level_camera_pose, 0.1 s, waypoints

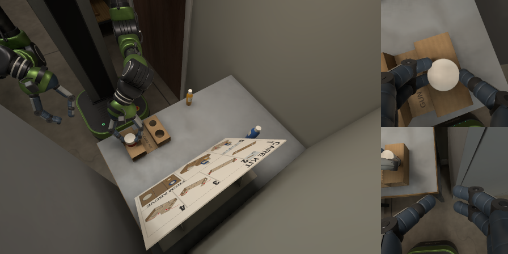R -361 525 306, 34 81 -48, -82 0 -57, 22, tips 0 -20 146, 12 19 146, -12 19 146. L -170 618 281, 10 87 -48, -98 1 -19, 32, tips 0 25 145, 12 -24 147, -12 -25 146. Base. Camera 687, 8 88 48, 100 -9 0
R410631327534581452418500443022t500500500i500500500m500500500 L457655320510587452402501481032t500500500i500500500m500500500 B500500500

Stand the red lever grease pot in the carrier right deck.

R410631327534581452418500442022 L457655320511587451402501481018t500491497i500508498m500507498
